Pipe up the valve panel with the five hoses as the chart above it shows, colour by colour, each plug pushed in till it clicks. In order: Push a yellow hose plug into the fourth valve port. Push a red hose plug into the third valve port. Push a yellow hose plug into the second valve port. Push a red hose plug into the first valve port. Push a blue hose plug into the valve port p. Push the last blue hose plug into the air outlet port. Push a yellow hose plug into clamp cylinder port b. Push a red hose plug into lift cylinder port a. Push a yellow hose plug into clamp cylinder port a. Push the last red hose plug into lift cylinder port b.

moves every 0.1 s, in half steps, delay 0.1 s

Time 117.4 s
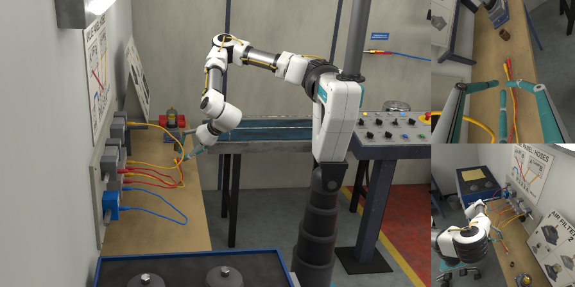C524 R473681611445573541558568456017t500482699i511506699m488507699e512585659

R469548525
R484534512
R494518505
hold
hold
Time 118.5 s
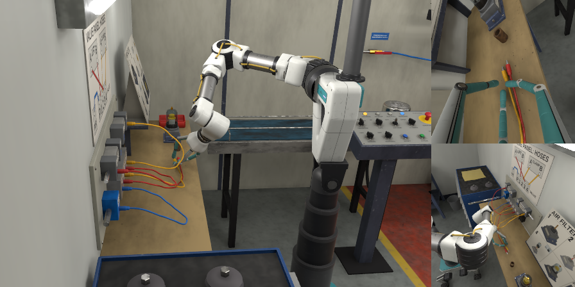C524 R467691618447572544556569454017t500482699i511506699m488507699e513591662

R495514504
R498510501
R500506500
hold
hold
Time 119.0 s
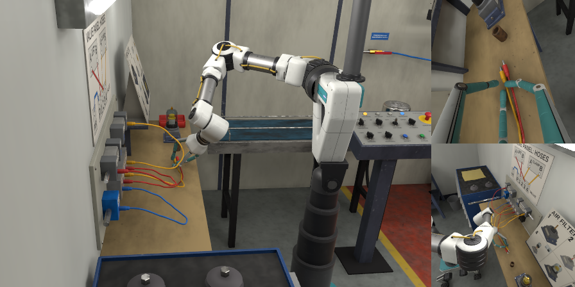C524 R466693619447572544556569454015t500482699i510504699m488507699e513593662

Ri501503501
hold
Ri487495496m514492495
hold
hold
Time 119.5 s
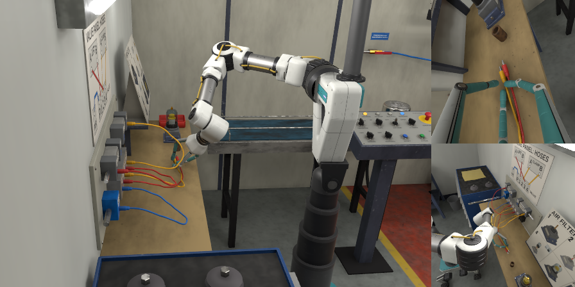C524 R466694619447573544556569454012t500482699i508503698m491505698e513593662

hold
hold
hold
hold
hold
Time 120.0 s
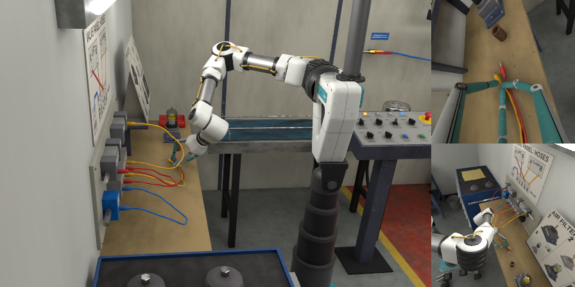C524 R466694619447573544556569454006t500482699i505499697m495501697e513593662

hold
hold
R503494498e501492502
R509474498500498500500e506478508
R518448496500494500500
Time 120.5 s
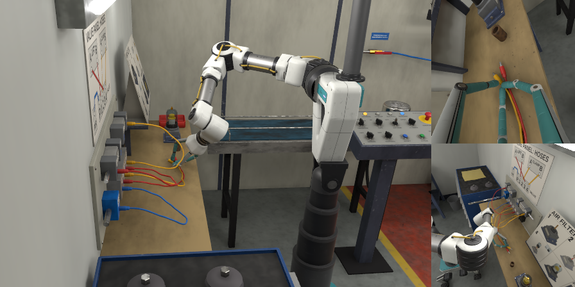C524 R466694619447573544556569454006t500482699i505499697m495501697e513593662

R536426487500490500500
R553416473500486500500
R575420453500484500500
R590430437502482499500e494460479
R596438422502480499500e482464451
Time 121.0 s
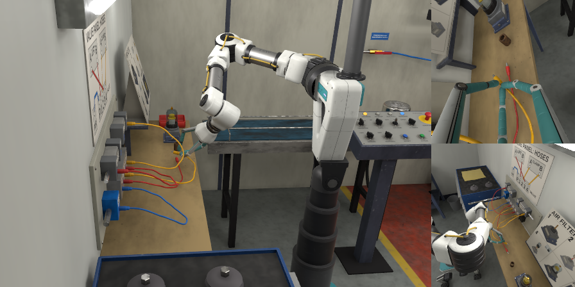C524 R475679614443573538560569458005t500482699i504499697m495501697e515585665

R590440411502480499500
R569434400500480500500
R545428393500480500500
R517422390500482500500
R498420387502482499500e487452429
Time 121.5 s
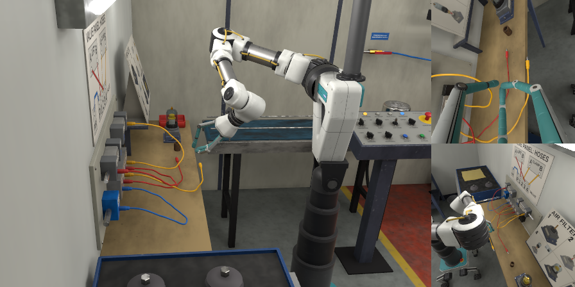C524 R489666594438573530565569468005t500482699i503498696m496501697e510578651

R479418389500482500500e496446437
R467418394500480500500e502450450
R451424409500474500500e510456480
R433430428501468502500
R416442452500460503500
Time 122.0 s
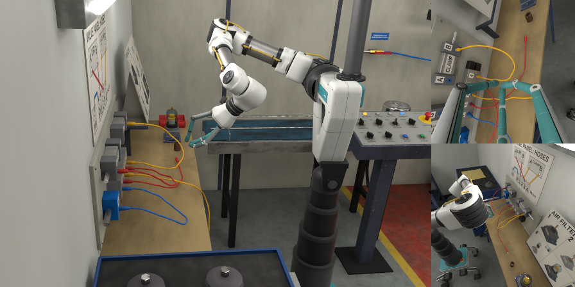C524 R483650572435573521570568478005t500482699i504498696m495501697e509568638

R405452470500454503500
R398460484498450504500
R394466492498450504500
R398474494498452504500e530518586
R404482494500456503500
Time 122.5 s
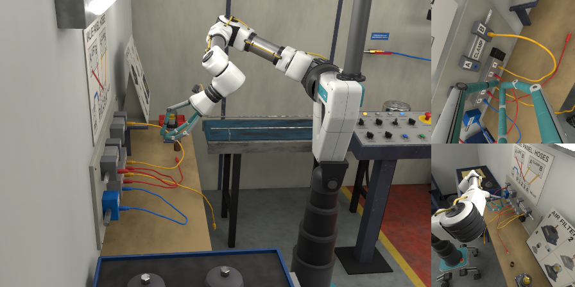C524 R462641566431572499572569501005t500482699i504498696m495501697e514566651

R415492493500466503500
R431502493500476503500
R457506493
hold
hold
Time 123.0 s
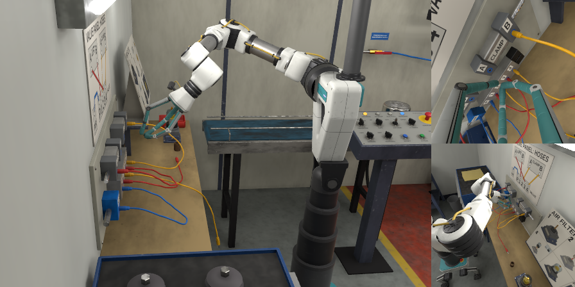C524 R447641564431571486570570515005t500482699i504498696m495501697e516570659

hold
hold
hold
hold
hold
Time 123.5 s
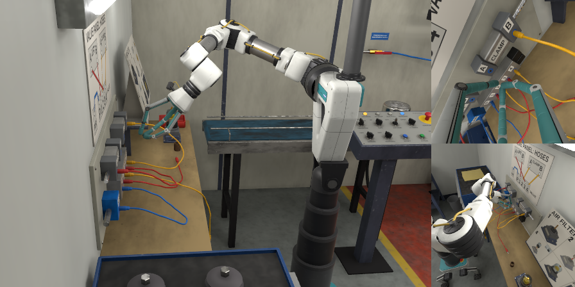C524 R446641564431571485569570515005t500482699i504498696m495501697e516571659

hold
hold
hold
hold
hold
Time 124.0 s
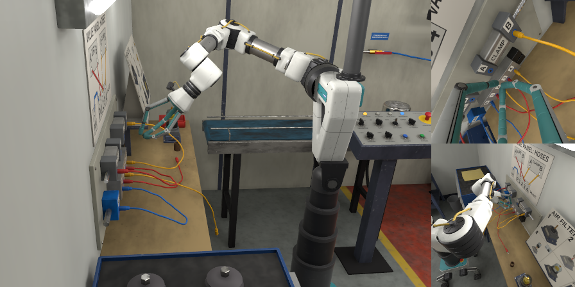C524 R446641564431571485569570515005t500482699i504498696m495501697e516571659

hold
hold
hold
hold
hold
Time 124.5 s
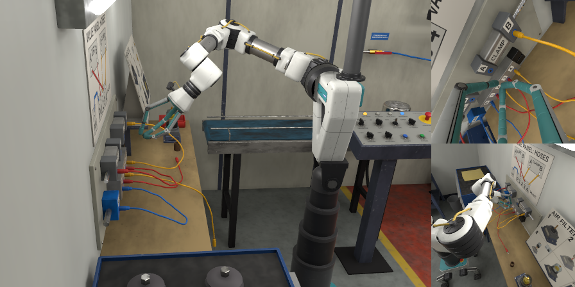C524 R446641564431571485569570515005t500482699i504498696m495501697e516571659

hold
hold
hold
hold
hold
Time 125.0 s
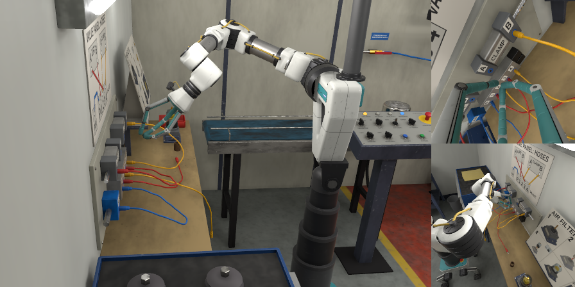C524 R446641564431571485569570515005t500482699i504498696m495501697e516571659

hold
hold
hold
hold
hold
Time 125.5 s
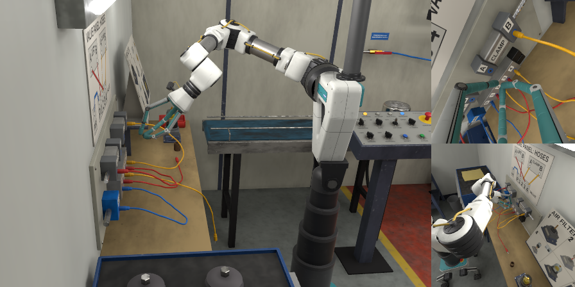C524 R446641564431571485569570515005t500482699i504498696m495501697e516571660

hold
hold
hold
hold
hold
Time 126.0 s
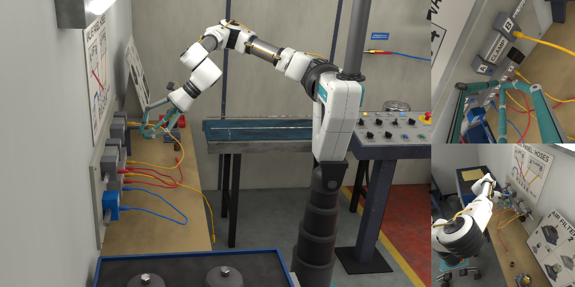C524 R446641564431571485569570515005t500482699i504498696m495501697e516571659

hold
hold
hold
hold
hold
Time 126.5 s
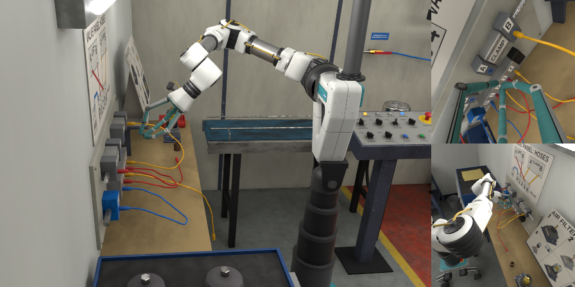C524 R446641564431571485569570515005t500482699i504498696m495501697e516571659

hold
hold
hold
hold
hold
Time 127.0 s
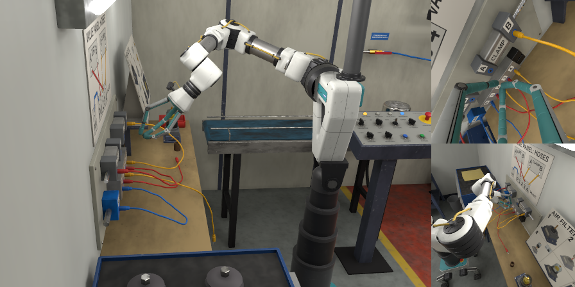C524 R446641564431571485569570515005t500482699i504498696m495501697e516571659

hold
hold
hold
R524504504492510493500t500504500i508509503m493506503
R544510511486520486500
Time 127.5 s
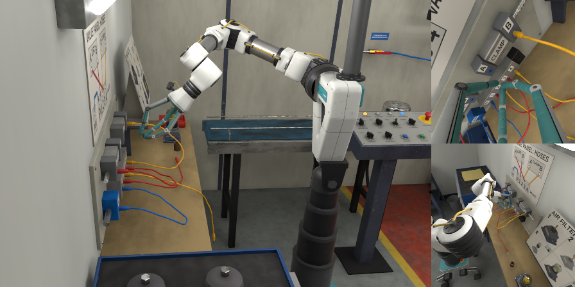C524 R447641564431571485569570515005t500482699i504498697m495501697e516571659

R562518520478528479500e512510529
R569520522476532476500
R571522523476532476500
R571522523476532476500
R573522524475532474500
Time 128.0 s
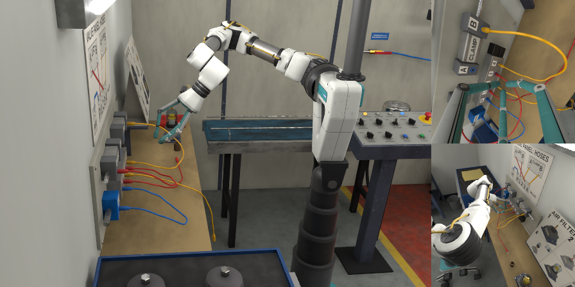C524 R459645569439578486580560490014t500486699i512507699m489506700e518573664

R571522525475534474500
R571520525475534474500
R571522523475532474500e526522546
R570522524475532474500
R570524524476532476500
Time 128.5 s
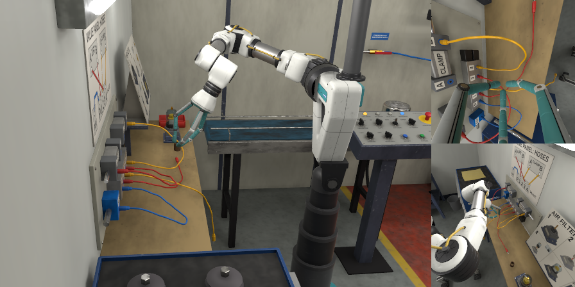C524 R475651574450585484583540461014t500486699i512507699m489506700e522578672

R570528524475534474500
R567534524475534474500
R563540524475532474500
R560546524476532476500
R553552522476532476500
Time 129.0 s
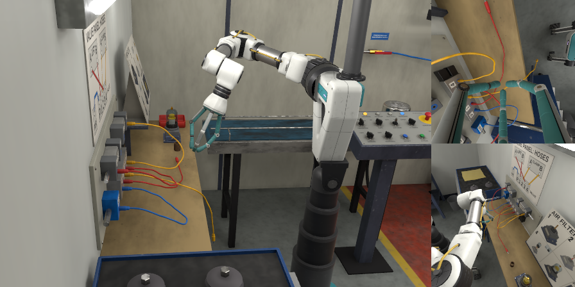C524 R489658579461590478575517437014t500486699i512507699m489506700e528584681

R549558520475532474500e547546550
R540566519475532474500e548544548
R535568518475532474500
R532570518475534474500
R531572516475534474500
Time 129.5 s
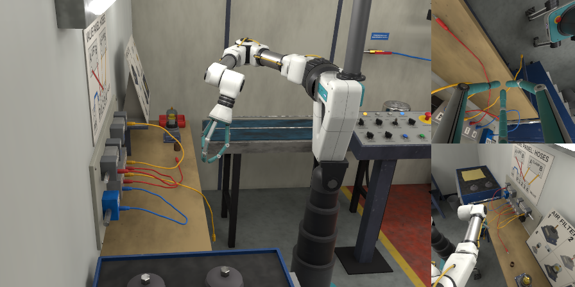C524 R498671583472591469559491420014t500486699i512507699m489506700e536593690

R529574518476534476500
R528574516474532477500
R529574518474532477500
R529574518474532477500
R529574518476532476500
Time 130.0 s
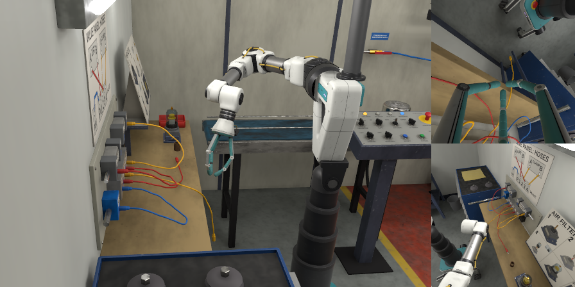C524 R504687586479588458535467412014t500486699i512507699m489506700e546603697

R531574516475532474500
R530574515475534474500e553528525
R528576513473534475500e549528520
R525578509474534477500e540528515
R522578503474534477500e530530509
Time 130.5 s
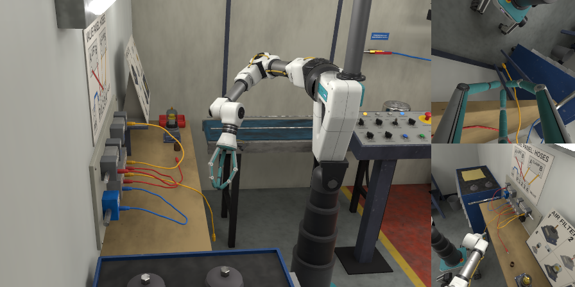C524 R510702589483583447507447415014t500486699i512507699m489506700e557611702

R516578495474534477500e520536502
R512580486476532476500
R505582473480528480500
R497582461483522485500
R493578452
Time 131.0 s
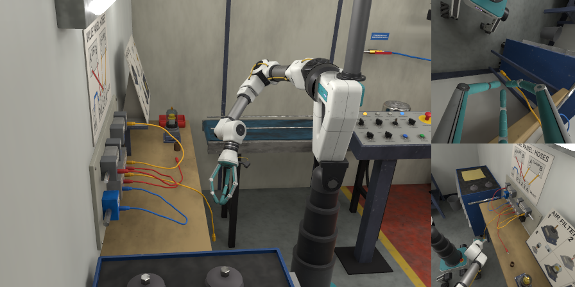C524 R512719586483576437479435427014t500486699i512507699m489506700e559619702

R489574447
R489564450
R491552456500502500500
R495532471
hold
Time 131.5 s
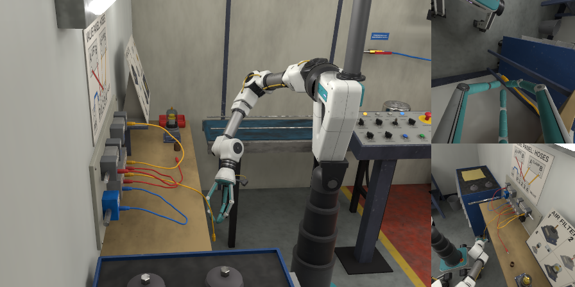C524 R510733577483574435474433431014t500486699i512507699m489506700e550630694

hold
hold
hold
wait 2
R503496495
hold
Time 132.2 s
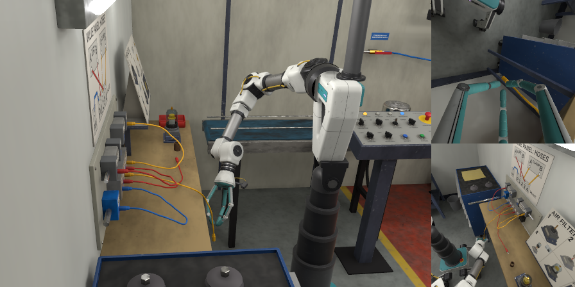C524 R509734576482574435474433431014t500486699i512507699m489506700e549631692

hold
hold
R501502489
R500508480499500498500
R499510473497500500500
R498510471497500500500e484514482
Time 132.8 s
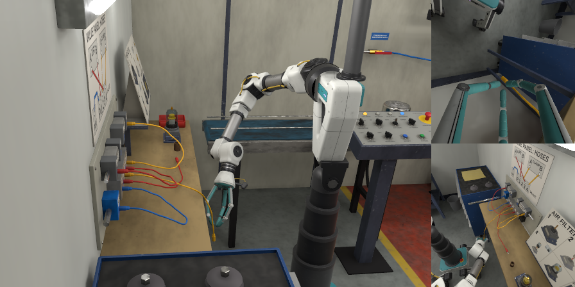C524 R509735575482574435474433431014t500486699i512507699m489506700e548632691

R498508468
R496506470
R495502468
R496500472500500500500
R498498478
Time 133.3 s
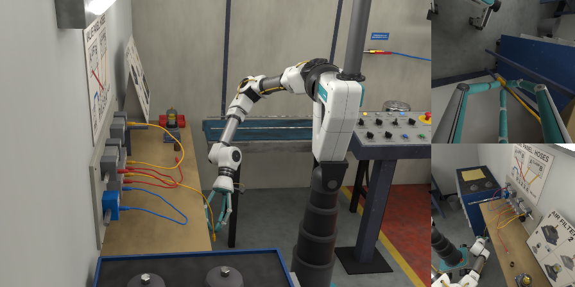C524 R508737569483573434474432432014t500486699i512507699m489506700e544635687

hold
hold
hold
Rt500496500i489493496m514492494
Ri486492495
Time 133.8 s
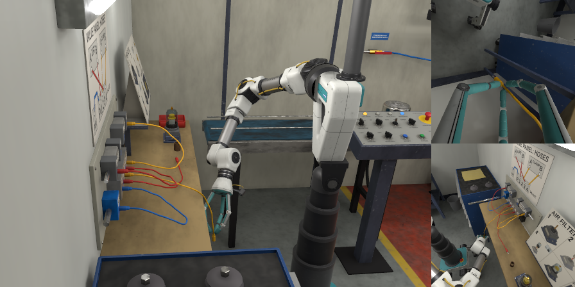C524 R507737567483573434474432432014t500486699i512507699m489506700e543636686

hold
Rm509497497
hold
hold
hold
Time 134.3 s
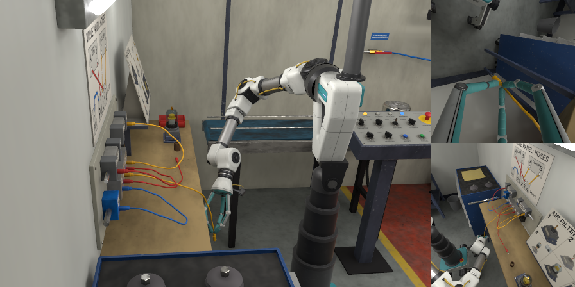C524 R507737567483573433474432432008t500482699i507501697m493500697e543636686

hold
hold
hold
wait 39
R513474497503496500500
R522450498507494499500
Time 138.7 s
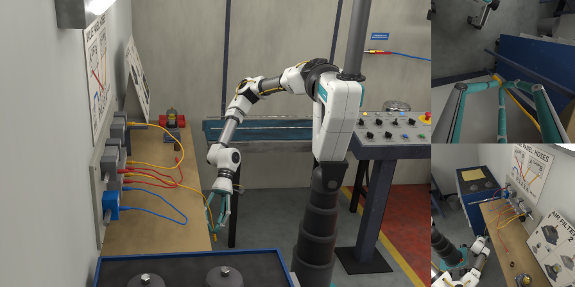C524 R507737567483573434474432432008t500482699i507501697m493500697e543636686

R527418499517486499500e488446514
R528400503528480501500e475430510
R519384508536476500500e464420503
R512376516540472499500e459416497
R503372520540472499500e456412489
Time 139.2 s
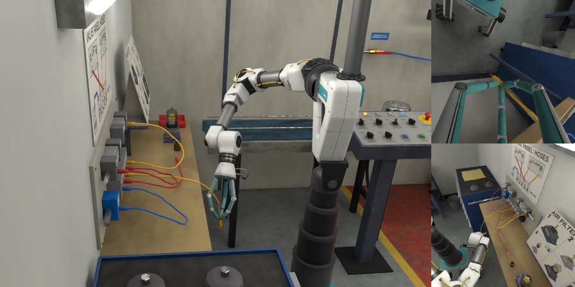C524 R512720568490582444482443420008t500482699i507501697m493500697e540626688

R497370522540470499500e454406483
R492372522540470499500
R489372521542468498500
R484380515541468501500
R482388509538468503500
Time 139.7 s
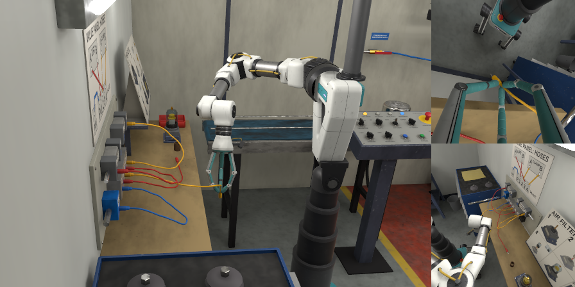C524 R511695575499595468501468405008t500482699i507501697m494500697e530608684

R481406502535466506500
R483424498531464511500
R485438494528462513500
R484444492528462513500e464442444
R483446491527462515500e470440442
